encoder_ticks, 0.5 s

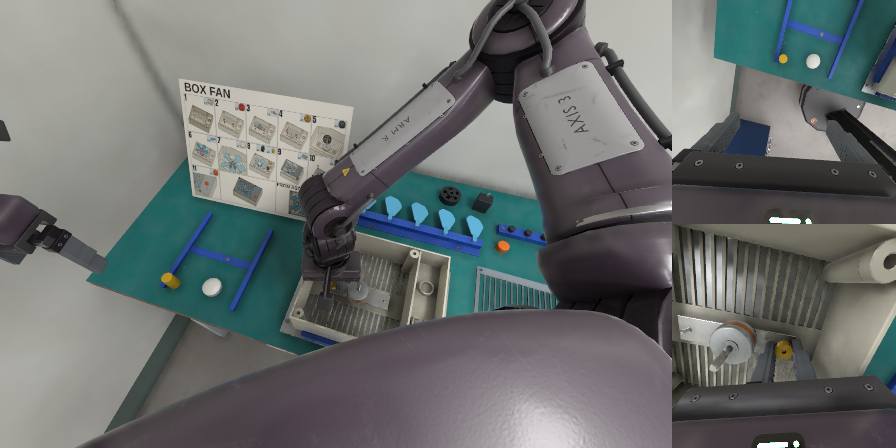R joints 102 19 -131 118 -52 -6 -158, 340 -86 39, 0 0 -100, 33 94 0, 21. L joints 150 58 -136 121 -82 28 -62, 400 287 298, 0 -1 -100, -42 -91 0, 110. Torso joints 754. Base. Camera 121 -20 651, 51 -17 -85, -32 -95 0
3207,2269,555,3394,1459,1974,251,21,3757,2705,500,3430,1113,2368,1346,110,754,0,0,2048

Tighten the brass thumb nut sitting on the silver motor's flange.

3119,2332,656,3384,1359,1931,939,0,3758,2706,500,3431,1113,2367,1347,110,755,0,0,2048
